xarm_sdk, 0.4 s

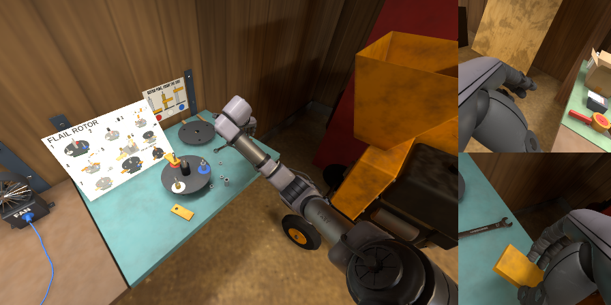R 490 -623 207, 0 1 -100, 20 -98 -1, 30, tips 15 26 124, 23 71 125, 5 71 125, -13 68 122, -32 67 109. L 538 460 403, 71 41 -57, 50 -87 0, 96, tips 15 12 123, 26 -105 124, 5 -106 125, -16 -106 122, -40 -102 103. Base. Head -58 45. Camera 203 -69 735, 37 -60 -71, -85 -53 0
right.set_servo_cartesian([490.4, -622.9, 206.6, -179.6, -0.1, 11.7])
right.set_gripper_position(267)
right.move_thumb(15.1, 25.8, 123.6)
right.move_index(22.6, 70.8, 125.3)
right.move_middle(5.0, 71.2, 125.4)
right.move_ring(-12.6, 67.7, 121.7)
right.move_little(-32.3, 67.1, 109.4)
left.set_servo_cartesian([538.0, 459.5, 402.5, -180.0, -55.1, 30.0])
left.set_gripper_position(850)
left.move_thumb(15.0, 12.0, 123.1)
left.move_index(25.9, -105.4, 124.4)
left.move_middle(5.0, -106.2, 125.3)
left.move_ring(-16.1, -106.4, 121.7)
left.move_little(-39.7, -102.0, 103.2)
base.move(0.0, 0.0, 0.0)
head.move(-58.2, 44.9)

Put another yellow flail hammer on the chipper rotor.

right.set_servo_cartesian([505.9, -586.8, 205.0, -179.6, -0.1, 23.4])
right.set_gripper_position(138)
right.move_thumb(17.9, 52.8, 113.8)
right.move_index(21.6, 54.1, 120.9)
right.move_middle(5.0, 61.7, 122.4)
right.move_ring(-12.6, 66.0, 121.4)
right.move_little(-31.9, 67.0, 109.3)
left.set_servo_cartesian([538.0, 459.3, 402.4, -180.0, -55.1, 30.0])
left.move_thumb(15.0, 11.9, 123.1)
